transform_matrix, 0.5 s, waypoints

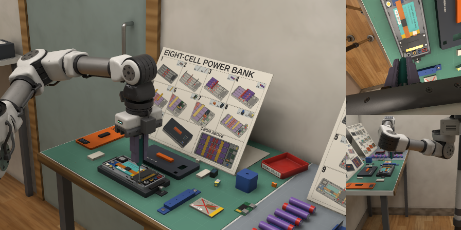R 597 -50 952, 0 0 -100, 98 18 0, 14. Base. Camera 132 -912 1466, 51 77 -38, 84 -53 3
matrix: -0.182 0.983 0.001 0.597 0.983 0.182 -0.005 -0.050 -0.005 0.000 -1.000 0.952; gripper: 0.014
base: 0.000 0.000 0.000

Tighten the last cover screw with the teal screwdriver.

matrix: 0.849 0.528 0.001 0.599 0.528 -0.849 -0.002 -0.051 0.000 0.002 -1.000 0.951; gripper: 0.000
